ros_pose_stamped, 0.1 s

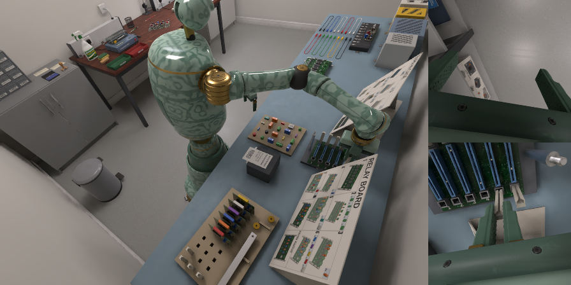R 421 -612 935, 0 1 -100, 52 -86 0, 11. L 398 105 706, 0 0 -100, 0 100 0, 110. Base. Camera -166 -869 1697, 16 62 -77, 89 -42 -15
right_pose: {position: {x: 0.4215, y: -0.6118, z: 0.9352}, orientation: {x: -0.963, y: -0.268, z: -0.002, w: 0.002}}
right_gripper: {position: 0.0110}
left_pose: {position: {x: 0.3981, y: 0.1050, z: 0.7058}, orientation: {x: 0.000, y: -1.000, z: 0.000, w: 0.000}}
left_gripper: {position: 0.1100}
base: {forward: 0.0000, left: 0.0000, turn_left: 0.000}

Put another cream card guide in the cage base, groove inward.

right_pose: {position: {x: 0.4210, y: -0.6113, z: 0.9298}, orientation: {x: -0.963, y: -0.269, z: -0.002, w: 0.002}}
right_gripper: {position: 0.0061}
base: {forward: 0.0001, left: 0.0000, turn_left: 0.000}
